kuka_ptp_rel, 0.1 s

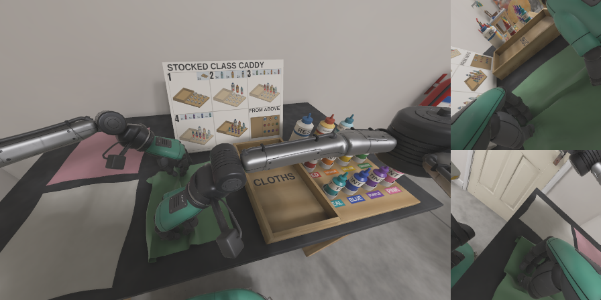R joints 100 37 -98 129 84 -47 -3, 315 57 15, 1 0 -100, -8 100 0, 6, tips 15 38 123, 21 58 124, 4 60 125, -12 55 122, -27 57 109. L joints 92 51 -86 105 103 -55 -36, 492 78 15, 0 -1 -100, -13 99 -1, 5, tips 15 -37 124, 21 -57 125, 4 -58 125, -12 -54 122, -28 -55 109. Torso joints 172. Base. Head -9 31. Camera 183 -14 399, 71 -13 -69, -15 -99 3

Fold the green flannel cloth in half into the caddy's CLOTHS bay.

R: PTP_REL {A1 0.27, A2 0.07, A3 0.37, A4 0.13, A5 0.48, A6 -0.28, A7 0.00}
R: GRIP(29.8)
R: SET_thumb({thumb_x 0.0, thumb_y -7.6, thumb_z 0.1})
R: SET_index({index_x 0.0, index_y 7.1, index_z 0.2})
R: SET_middle({middle_x 0.0, middle_y 5.6, middle_z -0.3})
R: SET_ring({ring_x 0.0, ring_y 8.3, ring_z 0.0})
R: SET_little({little_x 0.4, little_y 7.3, little_z -0.3})
L: PTP_REL {A1 0.21, A2 0.11, A3 0.25, A4 0.11, A5 0.18, A6 -0.35, A7 0.11}
L: GRIP(29.7)
L: SET_thumb({thumb_x 0.0, thumb_y 7.0, thumb_z 0.2})
L: SET_index({index_x 0.0, index_y -6.7, index_z 0.1})
L: SET_middle({middle_x 0.0, middle_y -4.8, middle_z 0.1})
L: SET_ring({ring_x 0.0, ring_y -6.4, ring_z 0.0})
L: SET_little({little_x -0.5, little_y -8.0, little_z -0.4})
